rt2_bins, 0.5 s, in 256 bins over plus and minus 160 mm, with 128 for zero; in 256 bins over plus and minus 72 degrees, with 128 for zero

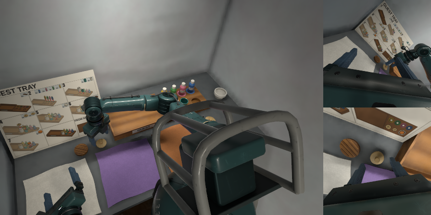R 535 -136 60, 0 0 -100, 0 -100 0, 71. L 460 121 160, 87 -43 -23, -25 -81 53, 110. Base. Camera 64 221 903, 30 -60 -74, -85 -52 8

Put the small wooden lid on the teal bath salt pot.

0 128 127 105 128 128 128 126 128 128 128 128 128 128 0 128 128 128
